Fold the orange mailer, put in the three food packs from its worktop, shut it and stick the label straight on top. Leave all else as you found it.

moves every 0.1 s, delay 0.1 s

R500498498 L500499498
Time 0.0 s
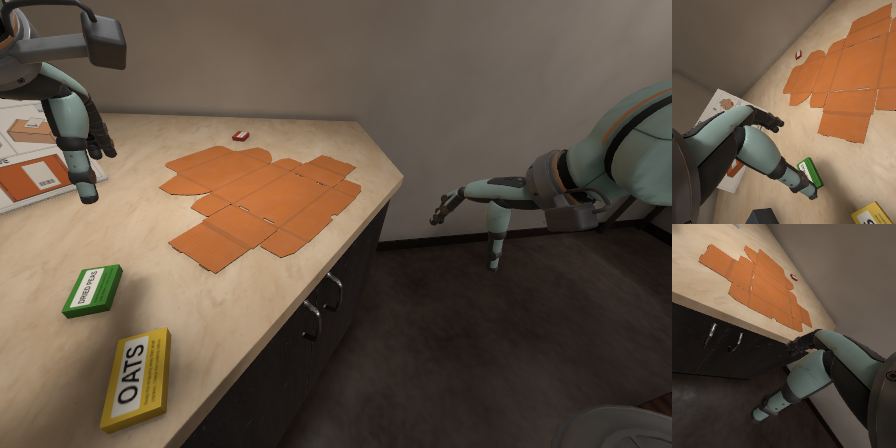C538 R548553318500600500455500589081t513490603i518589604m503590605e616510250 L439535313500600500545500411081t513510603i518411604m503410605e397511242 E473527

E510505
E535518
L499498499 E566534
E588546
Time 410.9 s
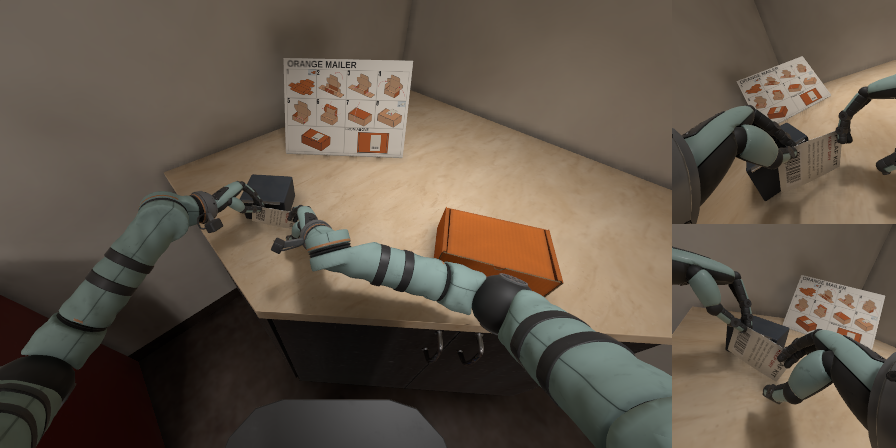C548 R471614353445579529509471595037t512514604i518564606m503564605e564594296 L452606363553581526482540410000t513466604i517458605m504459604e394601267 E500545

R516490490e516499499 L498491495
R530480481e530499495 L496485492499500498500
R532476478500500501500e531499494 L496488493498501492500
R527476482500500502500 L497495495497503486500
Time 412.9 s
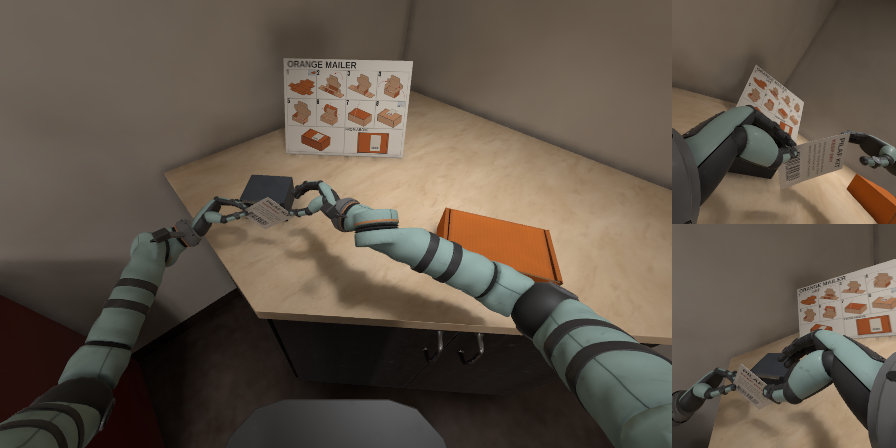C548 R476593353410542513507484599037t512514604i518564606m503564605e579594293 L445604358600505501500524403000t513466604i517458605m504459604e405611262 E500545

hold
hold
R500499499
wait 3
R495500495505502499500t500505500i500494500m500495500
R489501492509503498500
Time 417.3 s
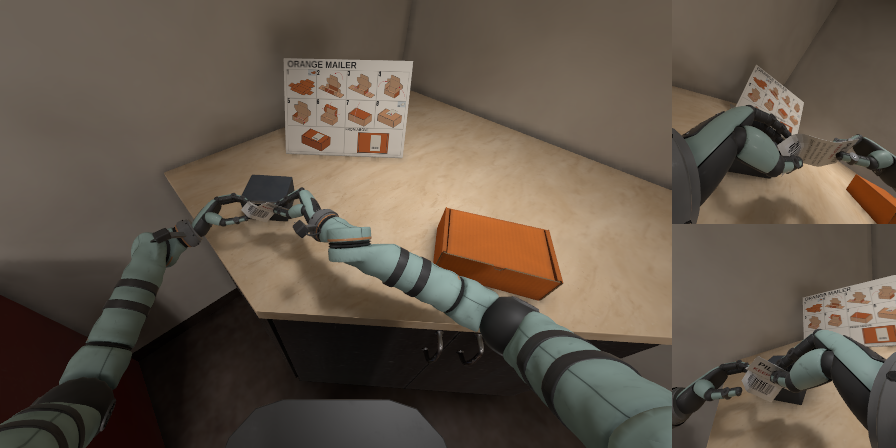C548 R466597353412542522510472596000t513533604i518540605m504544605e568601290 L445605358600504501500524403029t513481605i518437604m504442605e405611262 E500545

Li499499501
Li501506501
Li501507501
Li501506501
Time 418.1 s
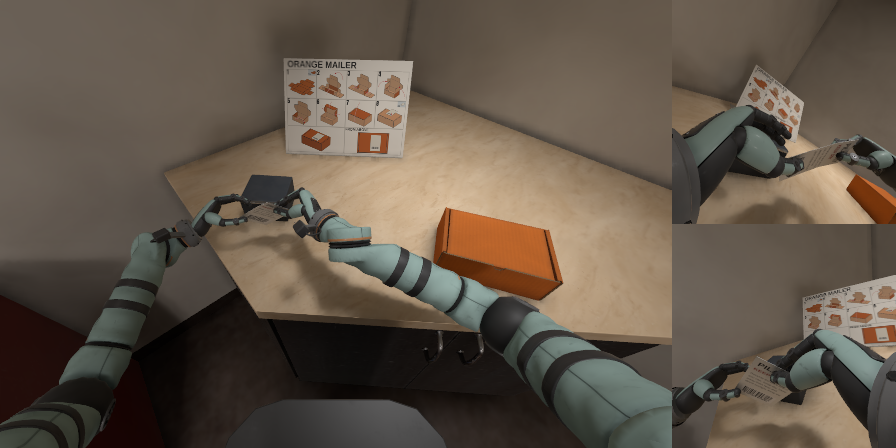C548 R467597353412543522510472596000t513533604i518540605m504544605e568601290 L444604358600504501500524403030t512482605i518439606m504439605e405611262 E500545

hold
hold
L491496497
L481494496
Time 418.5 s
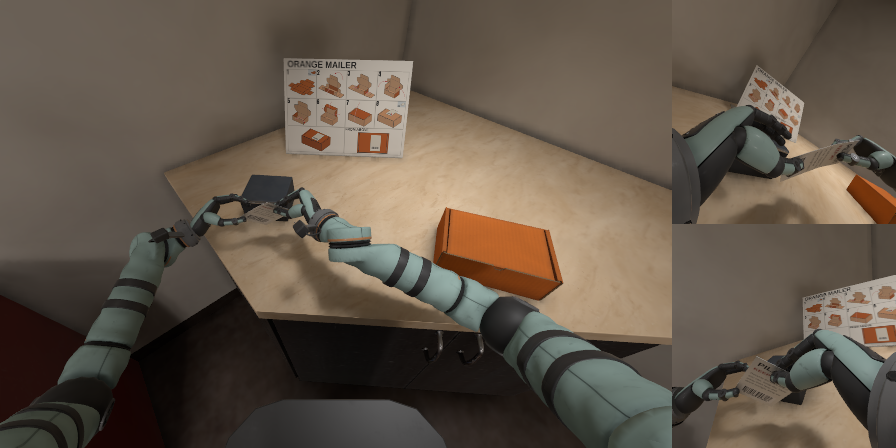C548 R467597353412543522510472596000t513533604i518540605m504544605e568601290 L443604357600504501500524403030t512482605i518439606m504439605e404611262 E500545

L478494495
L479495495
L488496497
L497497499
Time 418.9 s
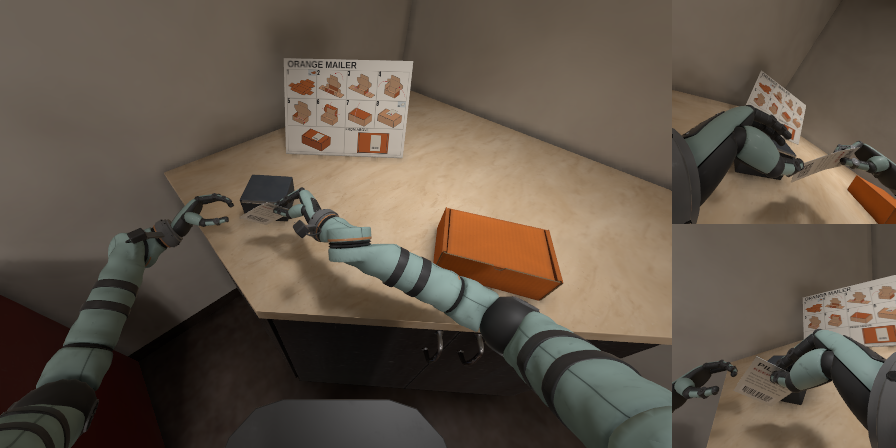C548 R467597353412543522510472596000t513533604i518540605m504544605e568601290 L434603356600504501500524403030t512482605i518439606m504439605e401609261 E500545

hold
hold
hold
hold
R514494500495500495500 Lt500494500i500506500m500505500
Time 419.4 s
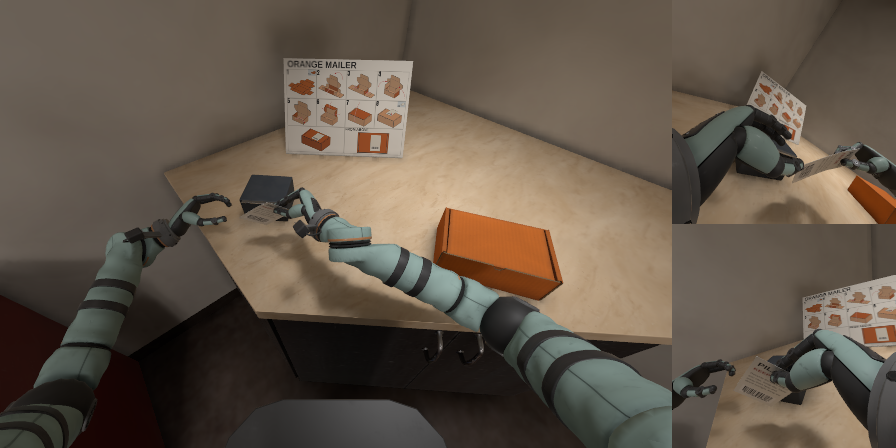C548 R467597353412543522510472596000t513533604i518540605m504544605e568601290 L434602356600504501500524403030t512482605i518439606m504439605e400608261 E500545

R528489501490501490500
R533487501488501488500 Lt500494500i500507500m500505500
R532487501488500487500e526464519 L503497498t500495500i500507500m500505500
R531487501488500487500e524462517 L509490492t500495500i500507500m500505500
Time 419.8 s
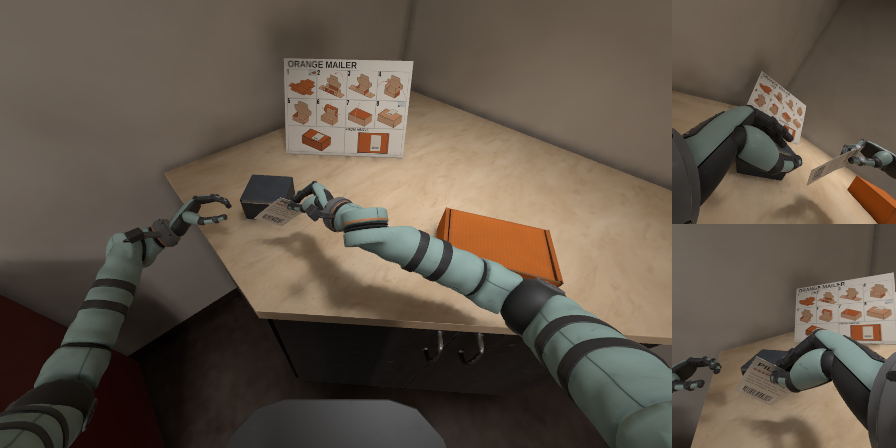C548 R478594353420557515508485599000t513533604i518540605m504544605e580588297 L434602356600504501500524403018t513476605i518446606m504445605e400609261 E500545

R531488501488501487500e521463513 L517484486500500501500t500494500i500507500m500505500
R531487501488501488500e518463510 L527486487498500505500t500494500i500507500m500505500
R531488500488501488500 L536491491497500510500t500494500i500507500m500505500
R531488501488501488500 L541494495497500512500t500494500m500506500
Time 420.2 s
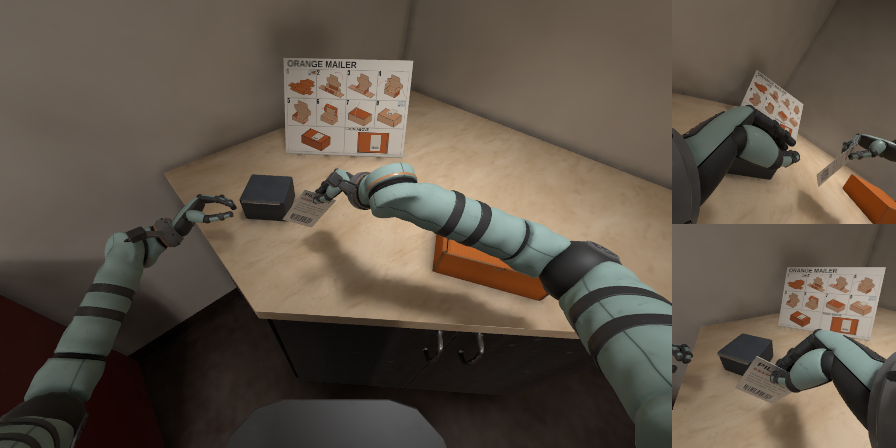C548 R490590354431572506508499600000t513533604i518540605m504544605e587576301 L441598352600508501500522403006t513470605i518453606m504450606e398609256 E500545

R531489502487500488500 L542496498496500513500t500494500m500506500
R531489502487500487500 L542497498496500513500t500497499i500502499m500501499
R530489502488501487500 L541498498496500513500t501495498i500502499m500501499e491484519
R530488501488501488500 L541497497496500513500t501495498e495483524
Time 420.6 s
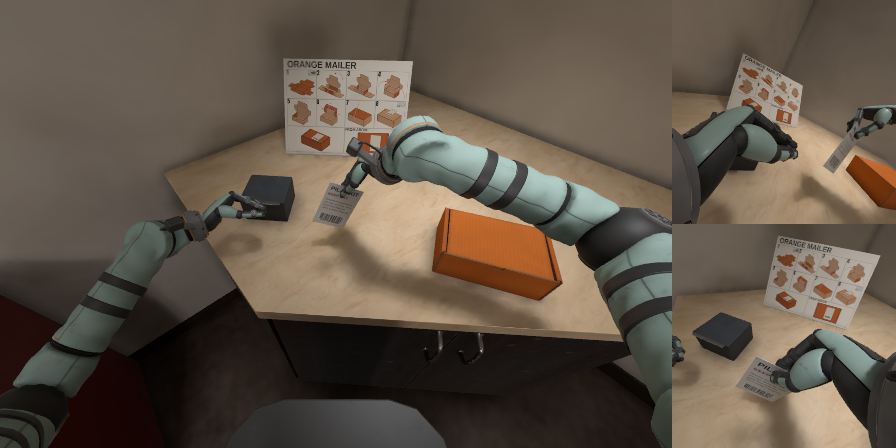C548 R504586355445583492510516598000t513533604i518540605m504544605e592562303 L459598351596526500496516401000t512466605i518458605m504456605e393604259 E500545

R531488501488501488500 L542497497497500513500t501493498i499502499m500502500e501485527
R531489501488500488500 L542497497497500514500e511491528
R530489501488500488500 L542497498496499514500
R530489501488501487500 L542498498496499513500i500501500
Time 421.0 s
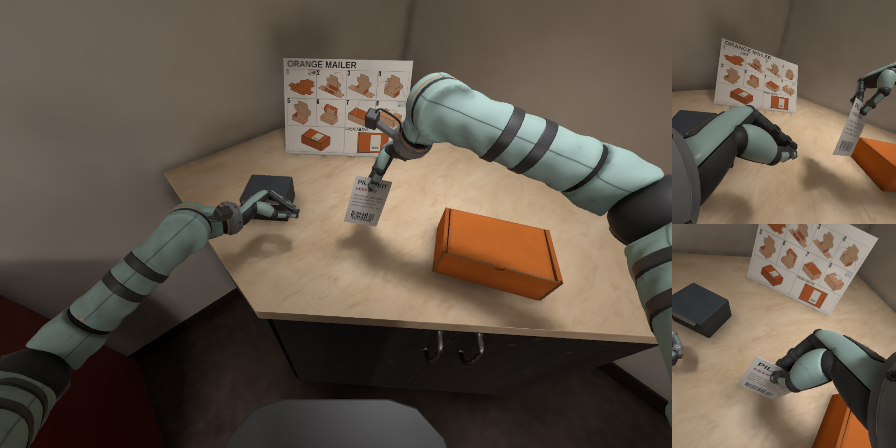C548 R518582355461589477516531594000t513533604i518540605m504543605e594550304 L478598350589545498493510401000t511466605i517460605m504457605e394599270 E500545

R528490501489501488500 L542497498496499513500t502494499
R517493500493500493500 L541497498496499513500t501495499
L539497498497499512500i500501500
L524497498498500508500t501497499m499500500
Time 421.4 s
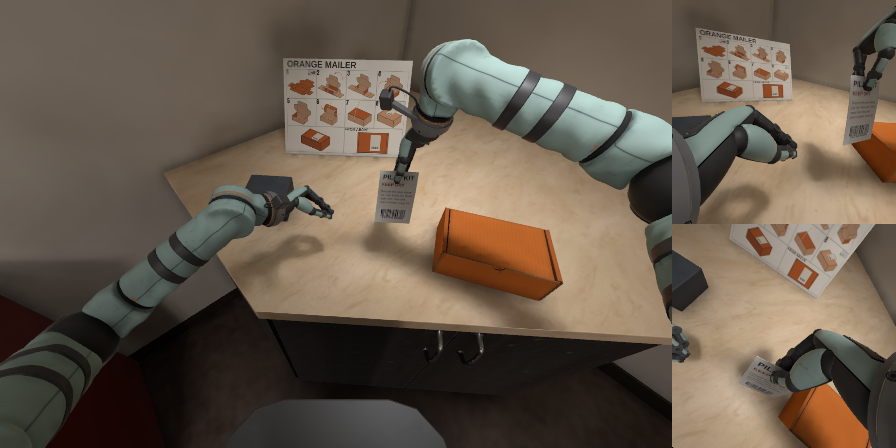C548 R530578356475589463522543588000t513533604i518540605m504543605e593542304 L498598349577563496493501400000t512465605i518458605m504457605e409596286 E500545

hold
L500498498
hold
Rt503515494i498492496 Lm501500500
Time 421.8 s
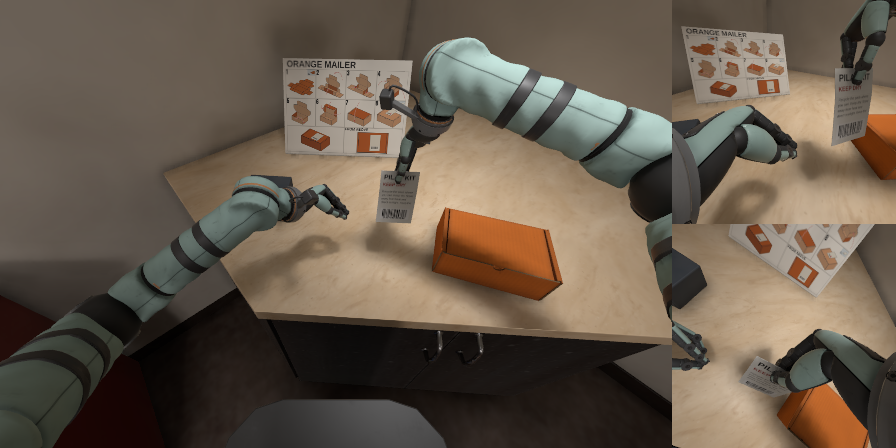C548 R529578356475590463522542588000t513533604i518540605m504544605e592542304 L502598349574567495493500400000t512465605i518458605m503457605e411596288 E500545

hold
R500499499 L500499499
R499500499 L499500499
Ri501490495
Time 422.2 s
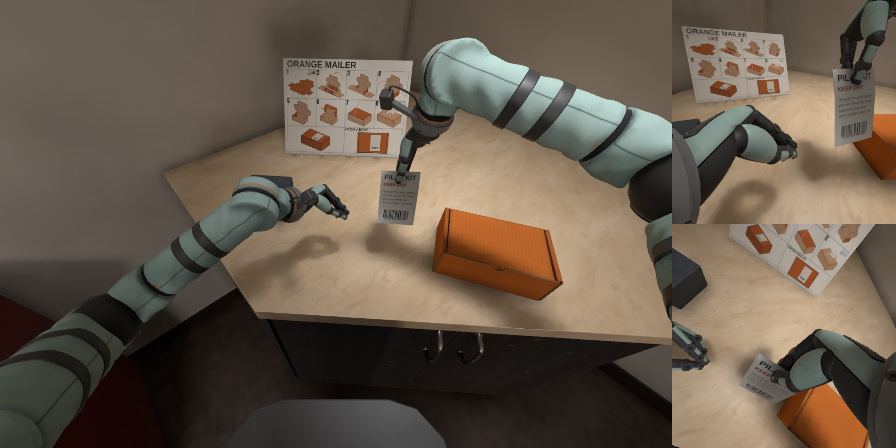C548 R529578356475590463522542588000t512534604i516541605m504543605e593542304 L502598349574567495493500400000t512465605i518458605m504457605e411596288 E500545

hold
hold
B500499499
R500498499 B499492490
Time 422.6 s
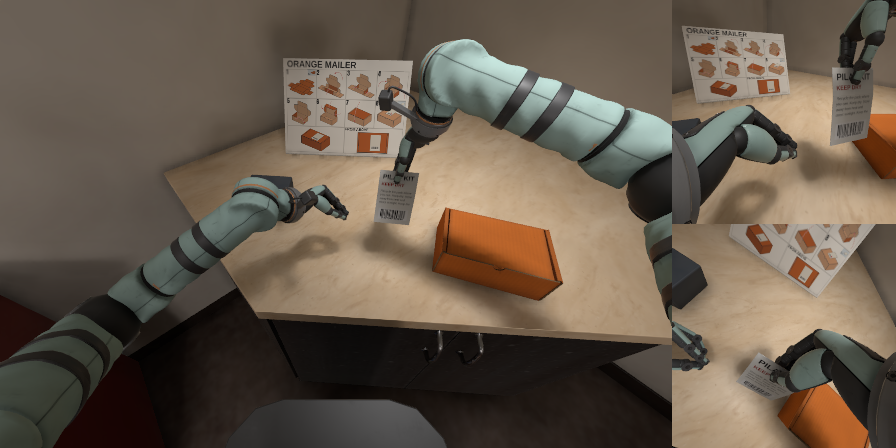C548 R529579356475590463522542588000t514533604i520541605m504543605e593542304 L501598349574567495493500400000t512465605i518458605m504457605e411596287 E500545

B498479474
B497466457
B497457445
B496453441
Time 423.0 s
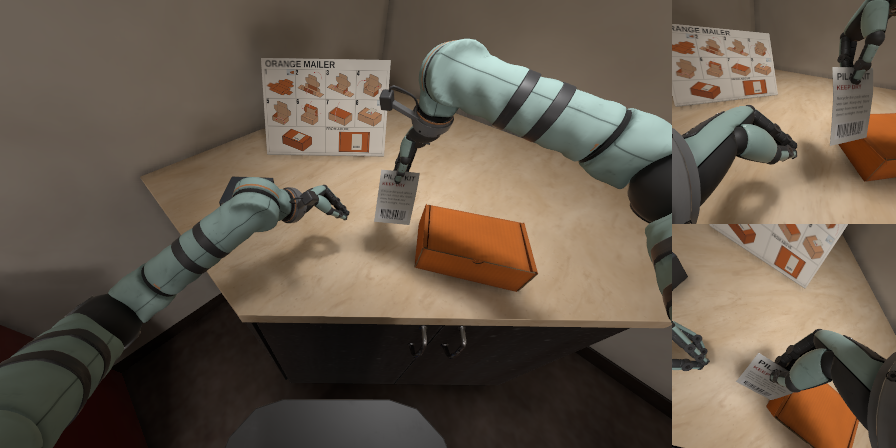C548 R531578356476590463523542588000t514533604i520541605m504543605e597542303 L503598349575566495493500400000t512465605i518458605m504457605e415596288 E500545

B496455445
B497464455
B498477470
hold
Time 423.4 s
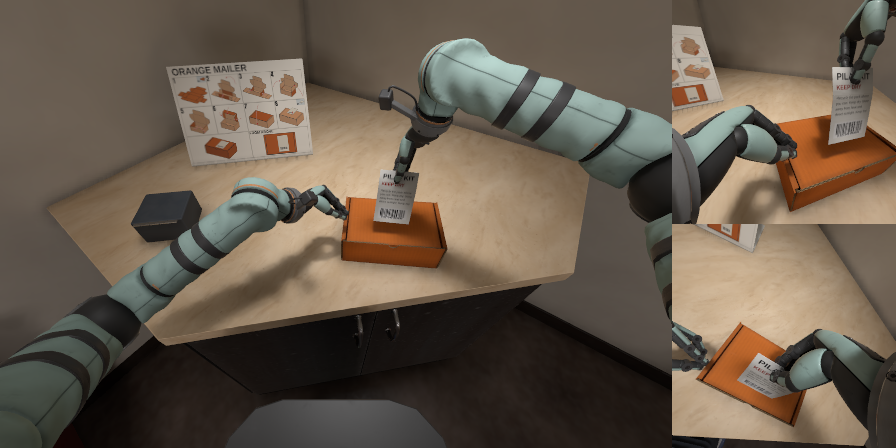C548 R528579355474589463522543588000t514533604i520541605m504543605e589542303 L500598349573568495493500400000t512465605i518458605m504457605e407596287 E500545

hold
Lt501496498i500502499
hold
L507498499
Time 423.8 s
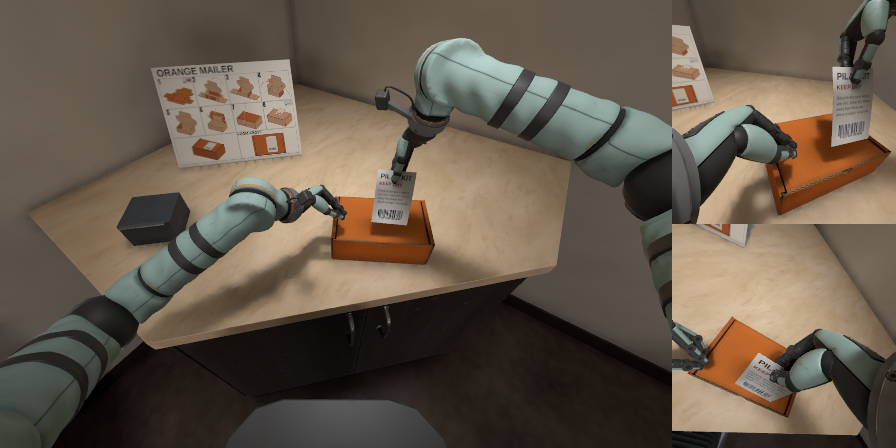C548 R528578356476590463523542588000t514533604i520541605m504543605e593542305 L501598350575567495493500400000t512465605i518458605m504457605e411596287 E500545

Lt501494498i500501499m500501499
hold
hold
Lt501495499
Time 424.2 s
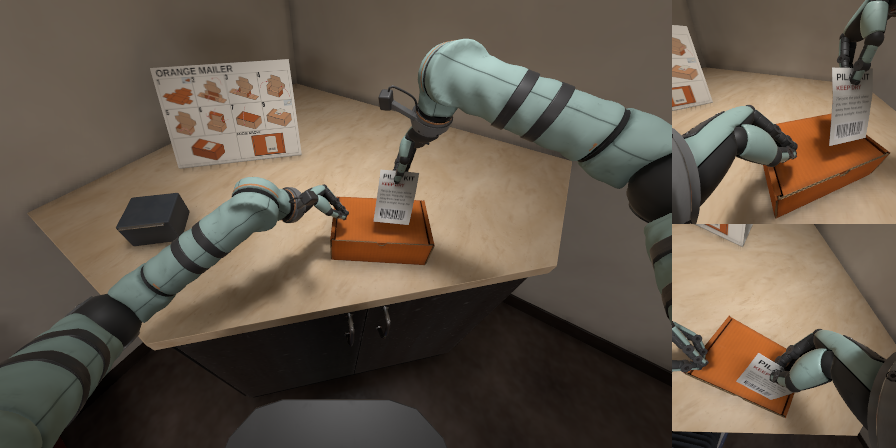C548 R529579356475589463522542588000t514533604i520541605m504543605e591542304 L501598349574567495493500400000t511466604i518460605m504457605e410596288 E500545

hold
R500501500499500500500
R501510501493498500500 Li500499500
R500519503487497500500 Lt501496498
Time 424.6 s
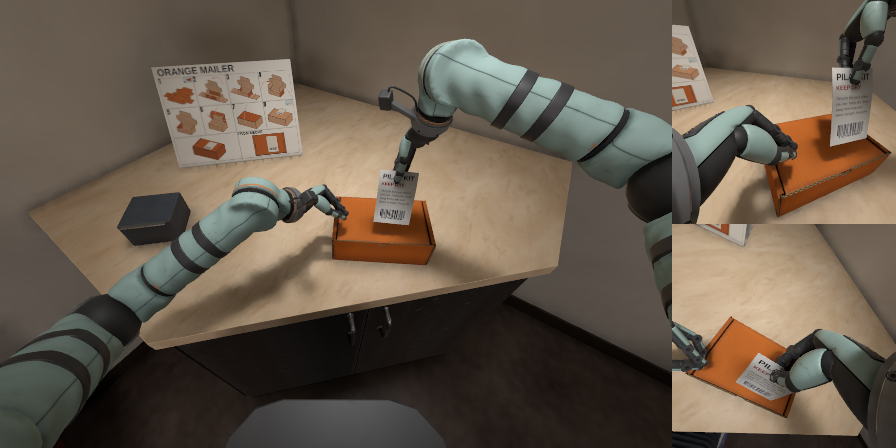C548 R529580356475589461522544587000t514533604i520541605m504543605e591543305 L502598349574567495493500400000t511466605i518460605m504457605e411596288 E500545

R500521505486497500500
R499519505488497500500 Lt501495498
R499515503493498501500
R500512503497499500500
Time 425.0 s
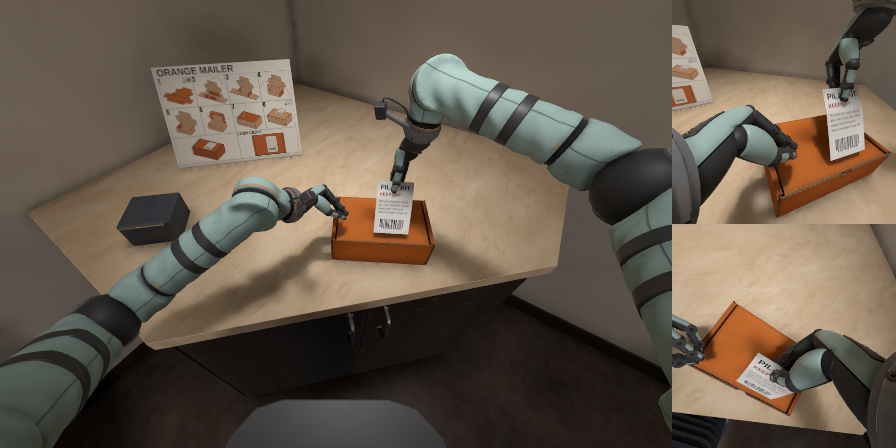C548 R529589358477579443518561577000t514533604i520541605m504543605e584547308 L502598349574567495493500400000t511466604i518460605m504457605e411596287 E500545

R501510506499500500500
R502510509
R501511510
R501512510
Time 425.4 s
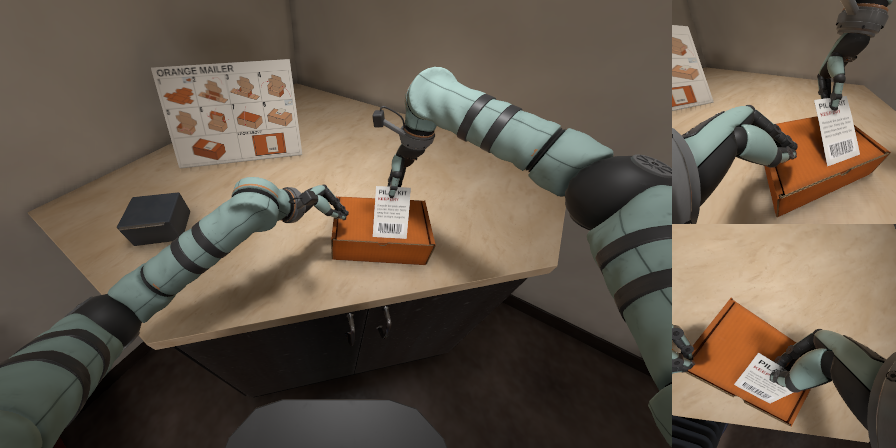C548 R529593361477578441517562576000t514533604i520541605m504543605e581549309 L501598349574567495493500400000t511466604i518460605m504457605e411596288 E500545

R500513508 Li501500500
R500514505
R501514503 Lt501496499
R500512501 Li500499500
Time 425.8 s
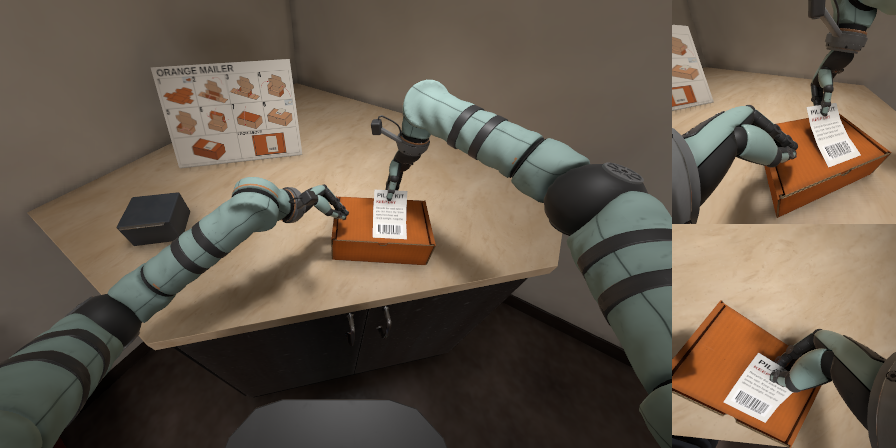C548 R530600365477578442518562576000t514533604i520541605m504543605e577553310 L502598349574567495493500400000t511466604i519460605m504457605e411596287 E500545

R500506500
R500501499
hold
hold
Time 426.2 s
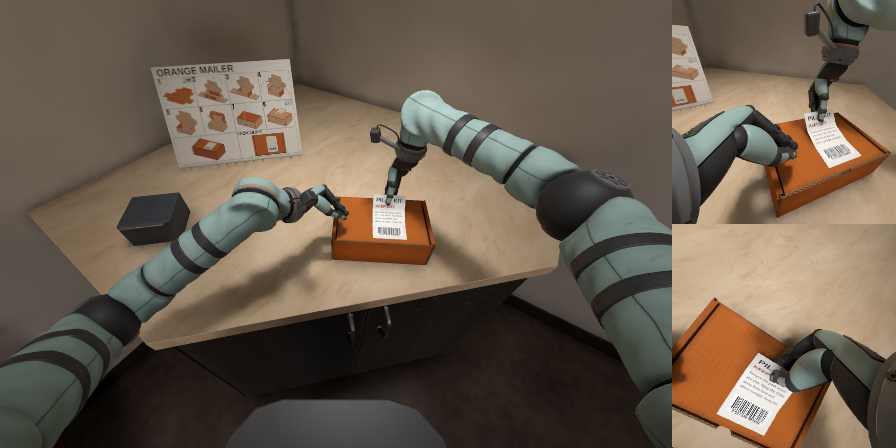C548 R530604366477578442518562576000t514533604i520540604m504543605e576555310 L501598349574567495493500400000t511466604i519460605m504457605e411596287 E500545

hold
hold
R500498498t502515494i496490495
R501497498
hold
